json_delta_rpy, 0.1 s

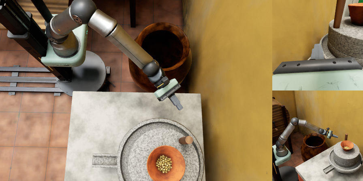R 664 -399 968, 61 -75 -26, -77 -64 2, 0. Base. Camera 473 -581 1944, -1 25 -97, 100 3 0

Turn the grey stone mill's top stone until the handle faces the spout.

{"arm": {"position": {"x": -1.2, "y": -10.0, "z": -2.9}, "rotation": {"roll": 0.1, "pitch": -0.4, "yaw": -4.3}}}
